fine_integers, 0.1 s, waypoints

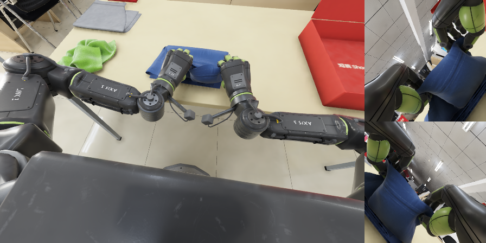R 470 -74 79, 81 6 -58, 54 32 78, 2, tips 18 46 121, 25 64 126, 5 62 127, -13 55 121, -27 55 109. L 479 56 80, 81 -4 -58, -53 39 -76, 0, tips 19 -47 121, 16 -63 126, 4 -56 125, -13 -53 121, -28 -54 110. Base. Head 9 63. Camera 84 9 428, 45 7 -89, 15 -99 0
46996,-7414,7884,13127,18904,7482,198,1790,4588,12092,2452,6350,12649,466,6223,12659,-1300,5475,12145,-2714,5539,10944,47913,5601,7991,-12449,19144,-6840,0,1908,-4714,12060,1561,-6292,12602,369,-5641,12514,-1285,-5266,12120,-2784,-5399,10964,0,0,0,1491,11012

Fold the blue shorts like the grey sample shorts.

46275,-7423,6420,12782,18263,7845,0,2002,7011,10648,2006,3929,11659,407,5048,12065,-1285,5463,12152,-2792,5681,10947,47171,5631,6501,-12228,18492,-7215,0,1958,-7184,10607,1944,-3772,11617,458,-4697,12048,-1287,-5266,12117,-2775,-5491,10966,29,-1,1,1567,10964
